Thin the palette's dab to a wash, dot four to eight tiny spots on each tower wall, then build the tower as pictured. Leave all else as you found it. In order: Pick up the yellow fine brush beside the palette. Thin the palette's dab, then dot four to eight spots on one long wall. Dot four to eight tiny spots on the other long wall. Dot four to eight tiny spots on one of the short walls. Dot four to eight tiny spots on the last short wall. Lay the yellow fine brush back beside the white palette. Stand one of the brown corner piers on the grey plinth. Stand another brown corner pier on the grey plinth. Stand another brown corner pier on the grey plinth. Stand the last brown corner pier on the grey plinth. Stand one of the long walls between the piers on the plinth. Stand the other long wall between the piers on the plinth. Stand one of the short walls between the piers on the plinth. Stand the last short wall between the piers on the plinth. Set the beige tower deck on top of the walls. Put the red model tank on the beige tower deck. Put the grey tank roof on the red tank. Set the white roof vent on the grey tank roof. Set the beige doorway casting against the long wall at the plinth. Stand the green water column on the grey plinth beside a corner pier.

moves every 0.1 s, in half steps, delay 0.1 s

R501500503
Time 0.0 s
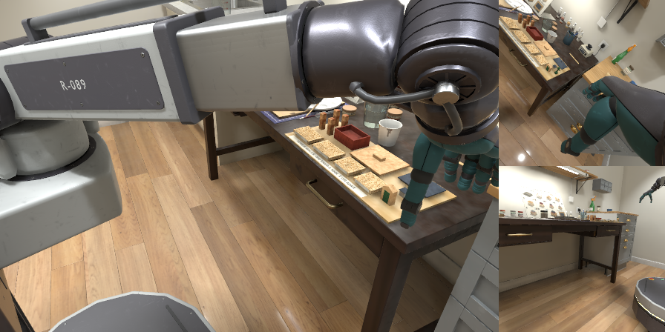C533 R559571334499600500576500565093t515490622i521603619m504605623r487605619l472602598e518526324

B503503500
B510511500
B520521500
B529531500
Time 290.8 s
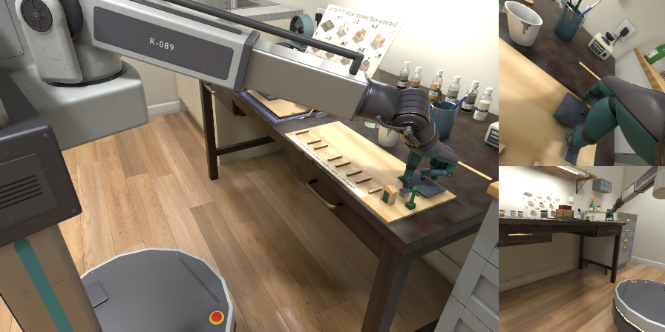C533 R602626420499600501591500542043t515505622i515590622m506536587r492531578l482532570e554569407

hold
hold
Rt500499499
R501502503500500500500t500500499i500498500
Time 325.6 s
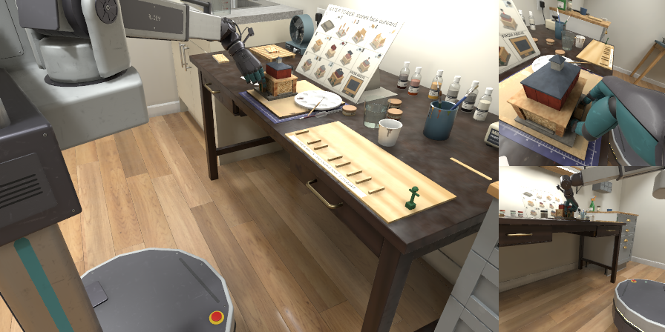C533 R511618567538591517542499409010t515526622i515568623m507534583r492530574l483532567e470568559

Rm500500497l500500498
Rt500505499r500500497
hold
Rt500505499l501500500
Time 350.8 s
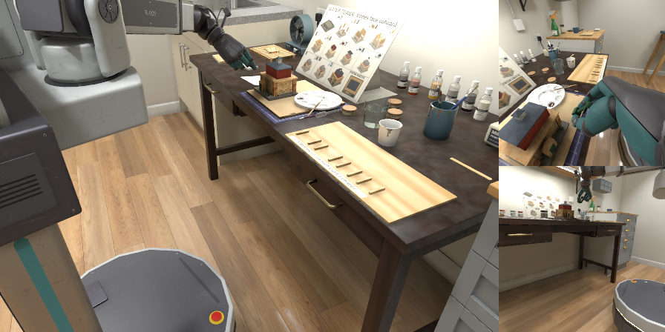C533 R502596548558576528543500410000t517534622i516563622m507533577r492529570l482531562e452555534

hold
hold
hold
hold
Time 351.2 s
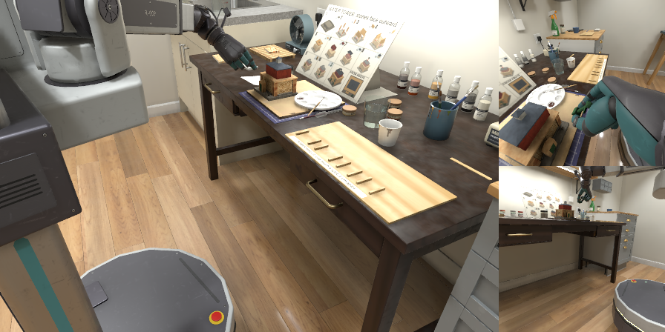C533 R502596548558576528543500410000t517534622i516563622m507533577r492529570l482531562e452555534

hold
hold
hold
hold
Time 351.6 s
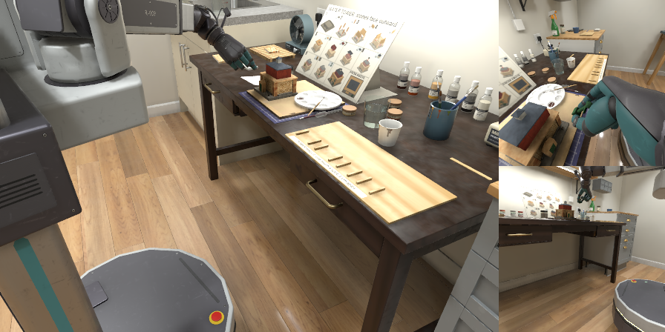C533 R502596548558576528543500410000t517534622i516563622m507533577r492529570l482531562e452555534

hold
hold
hold
hold
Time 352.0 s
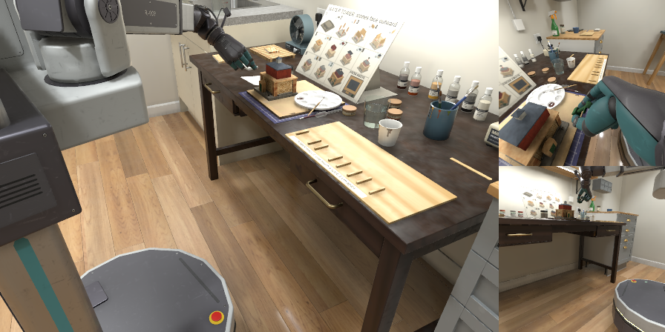C533 R502596548558576528543500410000t517534622i516563622m507533577r492529570l482531562e452555534

hold
hold
hold
hold
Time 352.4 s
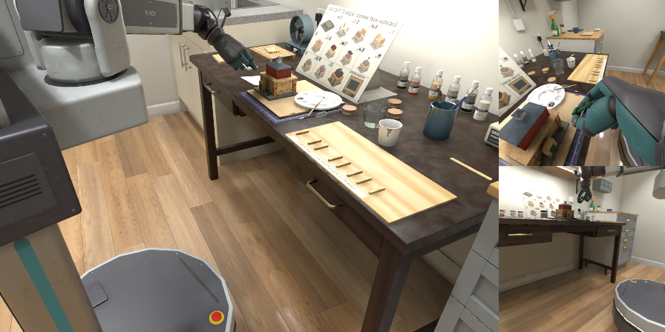C533 R502596548558576528543500410000t517534622i516563622m507533577r492529570l482531562e452555534

hold
hold
hold
hold
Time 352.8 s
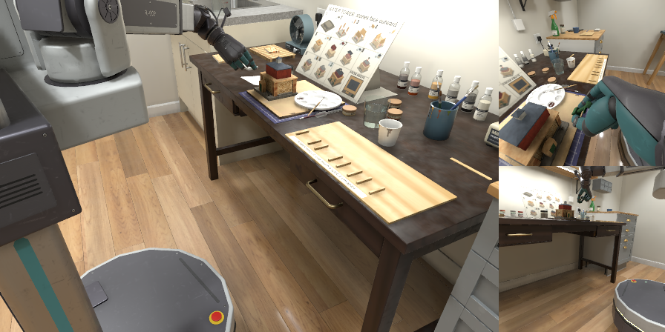C533 R502596548558576528543500410000t517534622i516563622m507533577r492529570l482531562e452555534

hold
hold
hold
hold
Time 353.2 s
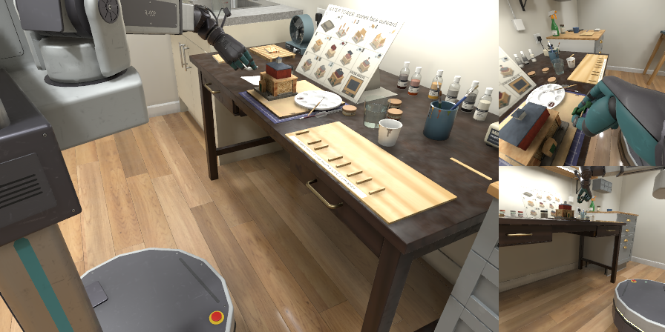C533 R502596548558576528543500410000t517534622i516563622m507533577r492529570l482531562e452555534

hold
hold
hold
hold
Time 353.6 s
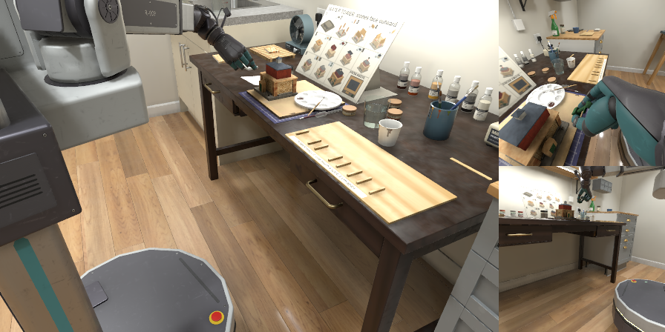C533 R502596548558576528543500410000t517534622i516563622m507533577r492529570l482531562e452555534

hold
hold
hold
hold
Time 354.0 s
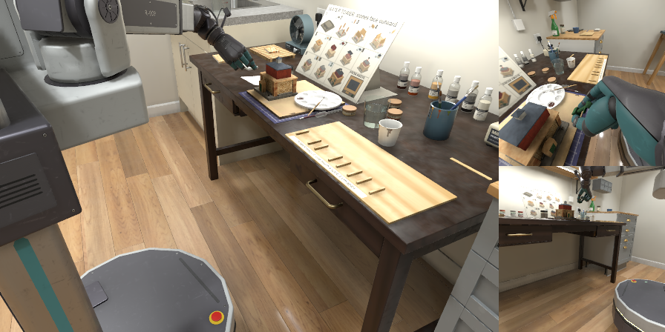C533 R502596548558576528543500410000t517534622i516563622m507533577r492529570l482531562e452555534

hold
hold
hold
hold
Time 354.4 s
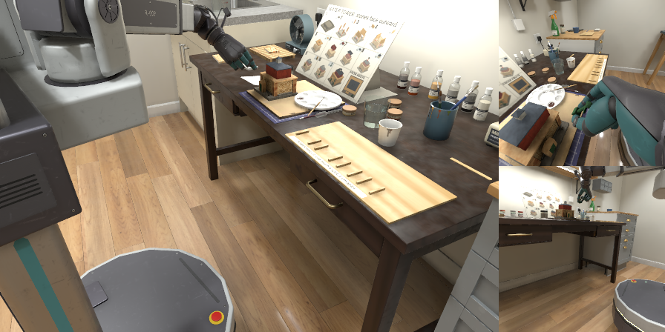C533 R502596548558576528543500410000t517534622i516563622m507533577r492529570l482531562e452555534

hold
hold
hold
hold
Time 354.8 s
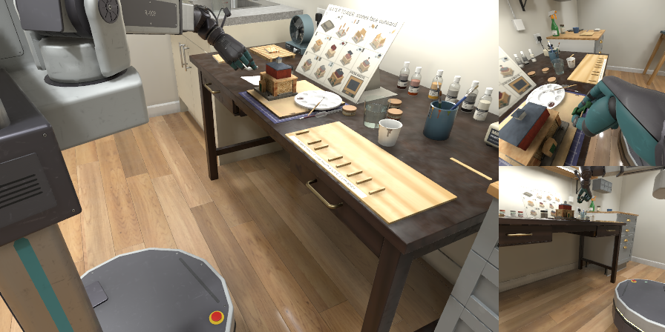C533 R502596548558576528543500410000t517534622i516563622m507533577r492529570l482531562e452555534

hold
hold
hold
hold
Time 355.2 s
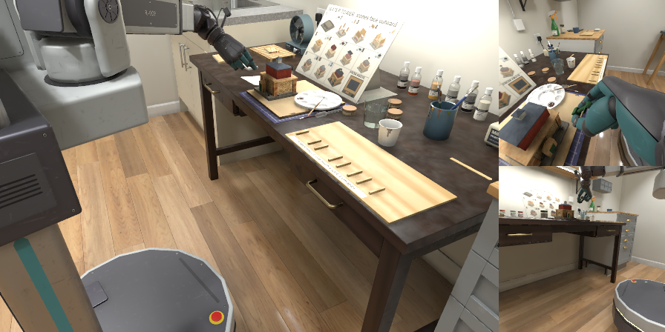C533 R502596548558576528543500410000t517534622i516563622m507533577r492529570l482531562e452555534

hold
hold
hold
hold
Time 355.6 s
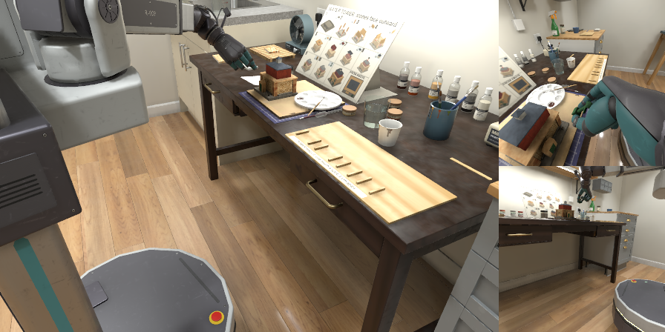C533 R502596548558576528543500410000t517534622i516563622m507533577r492529570l482531562e452555534

hold
hold
hold
hold
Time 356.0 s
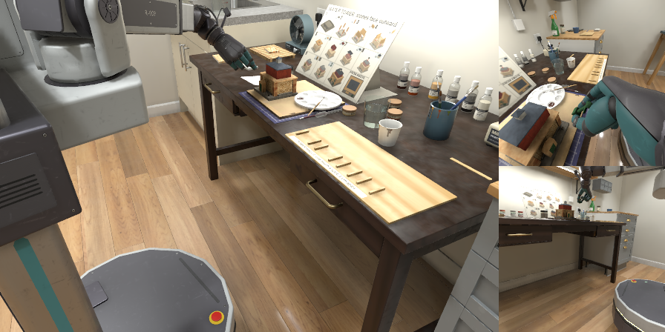C533 R502596548558576528543500410000t517534622i516563622m507533577r492529570l482531562e452555534

hold
hold
hold
hold
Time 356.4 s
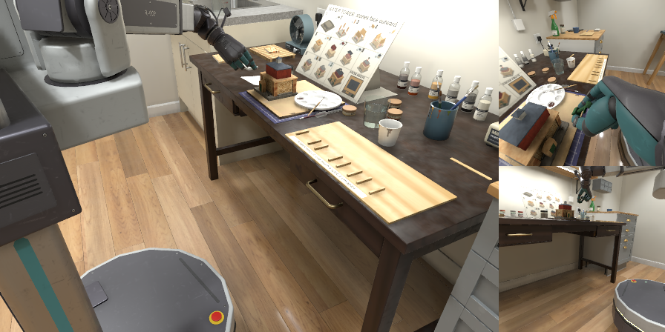C533 R502596548558576528543500410000t517534622i516563622m507533577r492529570l482531562e452555534

hold
hold
hold
hold
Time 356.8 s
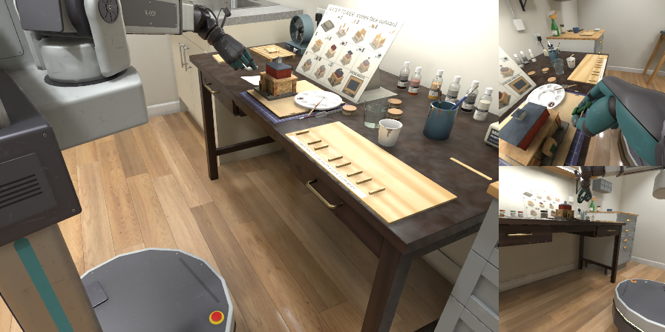C533 R502596548558576528543500410000t517534622i516563622m507533577r492529570l482531562e452555534

hold
hold
hold
Rt499501500i499506501m500503510r500502508l500502508
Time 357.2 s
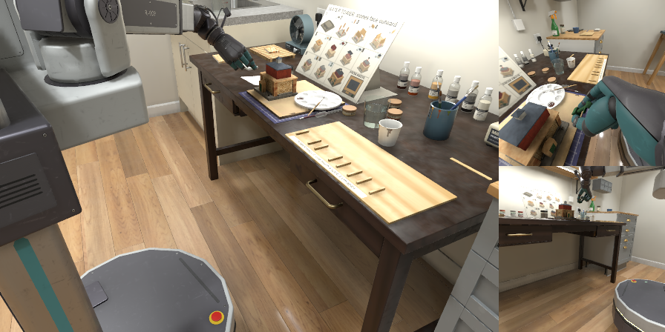C533 R502596548558576528543500410000t517534622i516563622m507533577r492529570l482531562e452555534

Ri499502501
Ri500498500
Rt499501500i500497500
Ri500496500l500500501
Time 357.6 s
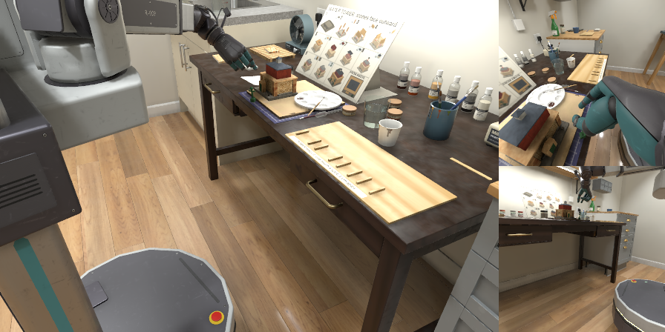C533 R502596548558576528543500410001t516535622i515566623m507536586r492531578l482532570e452555534

Ri500499500
Rt500505498i500495499m500500499r500500498
Rt500500499i500499500m500501500r500500499
Rt500501500i500499500
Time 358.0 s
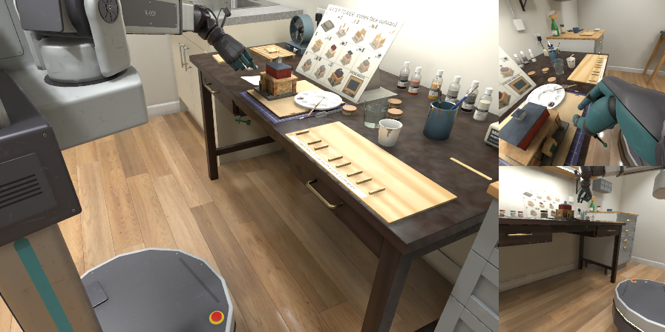C533 R502596548558576528543500410000t515536622i516562622m507536587r492532578l482532570e452555534

Rt501504499i501496499m500500499r500499498l501500499
Rt501509497i501490498m500498496r500499496l501499496
Rt500498501i500501500m499500500r499500500l500500501
Ri499503501m500500501
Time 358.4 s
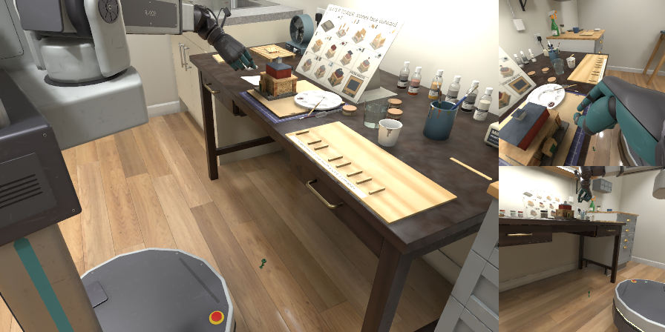C533 R502596548558576528543500410000t516541620i517557621m507536586r492531576l482532569e452555534

hold
Ri500501500m500500501
hold
Rt500499500
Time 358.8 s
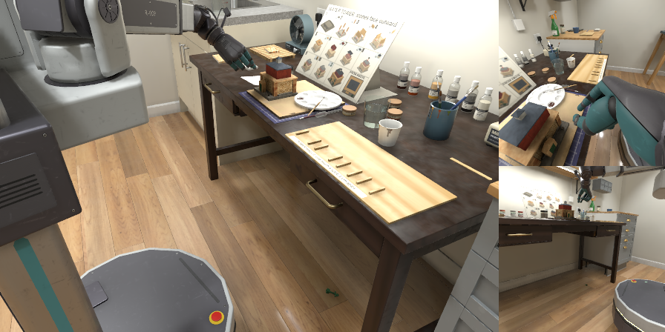C533 R502596548558576528543500410000t515536622i516559622m506536587r491532578l482532570e452555534

hold
hold
hold
hold
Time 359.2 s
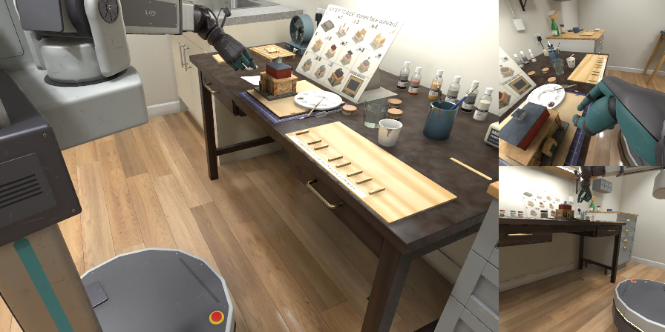C533 R502596548558576528543500410000t515536622i516560622m506536587r491532578l482532570e452555534

hold
hold
hold
hold
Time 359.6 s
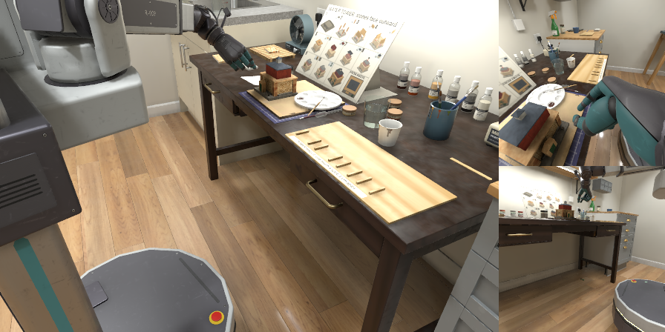C533 R502596548558576528543500410000t515535622i516560622m506536587r491532578l482532570e452555534

hold
hold
hold
hold
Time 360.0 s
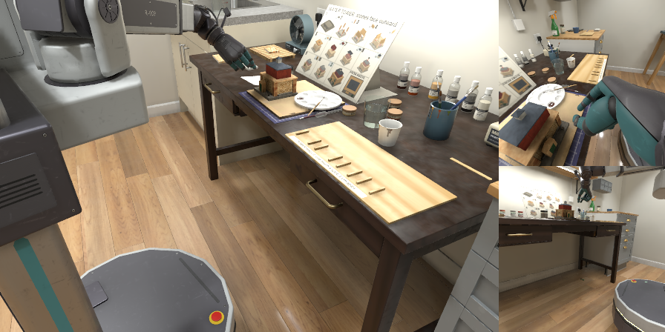C533 R502596548558576528543500410000t515535622i516560622m506536587r491532578l482532570e452555534

hold
hold
hold
hold
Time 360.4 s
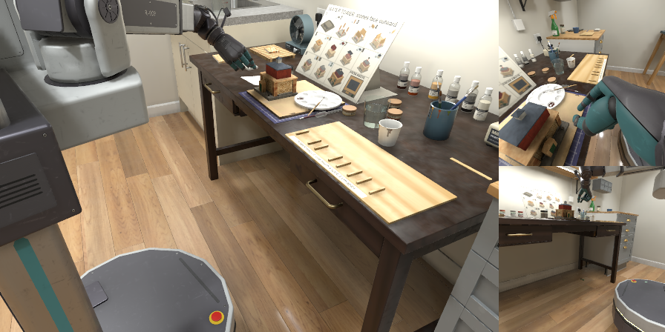C533 R502596548558576528543500410000t515535622i516560622m506536587r491532578l482532570e452555534

hold
hold
hold
hold
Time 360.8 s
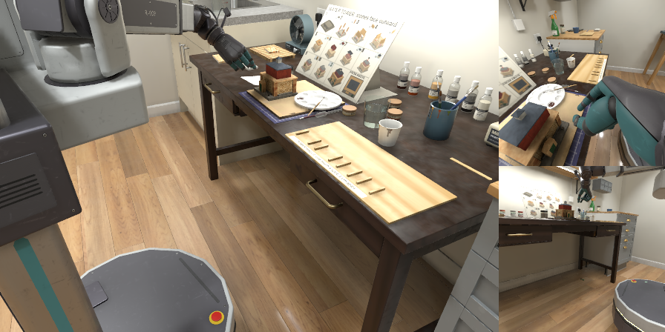C533 R502596548558576528543500410000t515535622i516560622m506536587r491532578l482532570e452555534

hold
hold
hold
hold
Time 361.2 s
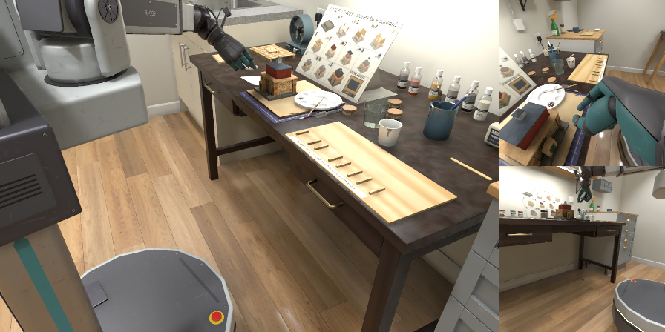C533 R502596548558576528543500410000t515535622i516560622m506536587r491532578l482532570e452555534

hold
hold
hold
hold
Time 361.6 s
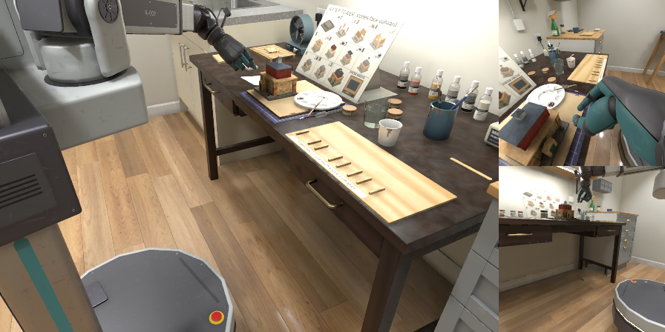C533 R502596548558576528543500410000t515535622i516560622m506536587r491532578l482532570e452555534

hold
hold
hold
hold
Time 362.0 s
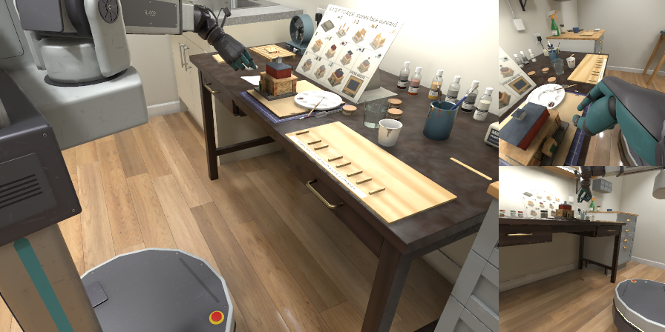C533 R502596548558576528543500410000t515535622i516560622m506536587r491532578l482532570e452555534

hold
hold
hold
hold
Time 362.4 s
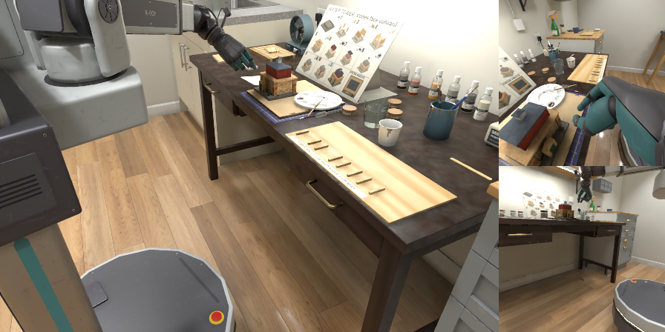C533 R502596548558576528543500410000t515535622i516560622m506536587r491532578l482532570e452555534

hold
hold
hold
hold
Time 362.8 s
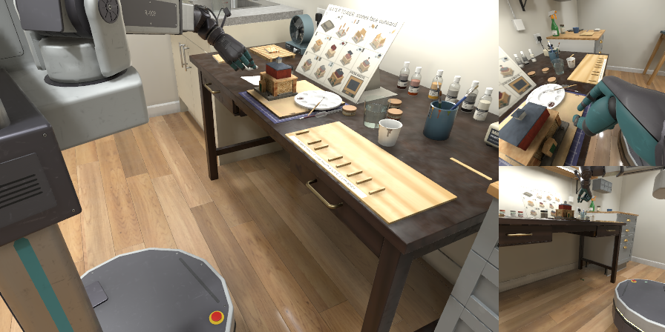C533 R502596548558576528543500410000t515535622i516560622m506536587r491532578l482532570e452555534

hold
hold
hold
hold
